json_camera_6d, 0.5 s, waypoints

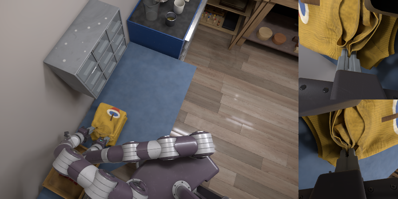R -275 260 1076, 20 -21 96, 36 -89 -27, 4. L -382 198 1103, 28 -23 93, -33 89 32, 5. Base. Camera 1957, 0 -33 -94
{"right": {"position": [-0.275, 0.260, 1.076], "rotation": [-0.912, -0.395, 0.106, 0.356, -0.895, -0.270], "gripper": 0.004}, "left": {"position": [-0.382, 0.198, 1.103], "rotation": [0.901, 0.399, -0.170, -0.333, 0.888, 0.316], "gripper": 0.005}, "base": [0.000, 0.000, 0.000]}

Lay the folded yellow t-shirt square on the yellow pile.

{"right": {"position": [-0.274, 0.262, 1.081], "rotation": [-0.912, -0.395, 0.108, 0.355, -0.895, -0.272], "gripper": 0.000}, "left": {"position": [-0.382, 0.200, 1.107], "rotation": [0.901, 0.399, -0.170, -0.334, 0.889, 0.314], "gripper": 0.002}, "base": [0.000, 0.000, 0.000]}
